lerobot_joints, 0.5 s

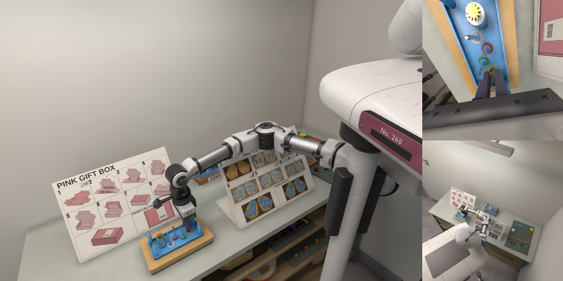R joints -37 91 -96 84 -88 84 2, 358 570 59, 0 0 -100, 88 47 0, 11. Torso joints 661. Base. Camera -270 436 730, 89 2 -46, -3 -100 -9
{"j1.pos": -36.7, "j2.pos": 90.6, "j3.pos": -96.5, "j4.pos": 83.5, "j5.pos": -88.5, "j6.pos": 83.6, "j7.pos": 2.0, "grip.pos": 10, "t1.pos": 660.9, "forward.pos": 0.0, "left.pos": 0.0, "turn_left.pos": 0.0}

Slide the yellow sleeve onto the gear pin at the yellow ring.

{"j1.pos": -36.8, "j2.pos": 89.5, "j3.pos": -97.5, "j4.pos": 83.3, "j5.pos": -89.5, "j6.pos": 82.4, "j7.pos": 2.1, "grip.pos": 20, "t1.pos": 660.9, "forward.pos": 0.0, "left.pos": 0.0, "turn_left.pos": 0.0}
